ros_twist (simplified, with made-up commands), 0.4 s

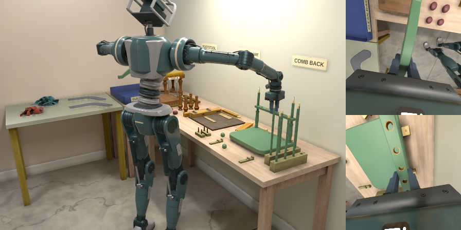R 375 -623 188, 0 -1 -100, 87 -49 1, 25. L 453 485 345, 1 -1 -100, -56 -83 0, 19. Base. Camera -1417 -1136 765, 78 54 -31, 56 -83 -3

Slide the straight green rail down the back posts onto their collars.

right_twist: {linear: {x: 0.000, y: 0.000, z: -0.035}, angular: {x: 0.00, y: 0.00, z: 0.00}}
right_gripper: {position: 0.000}
left_twist: {linear: {x: 0.000, y: 0.000, z: 0.000}, angular: {x: 0.00, y: 0.00, z: 0.00}}
left_gripper: {position: 0.000}
cmd_vel: {linear: {x: 0.000, y: 0.000}, angular: {z: 0.000}}
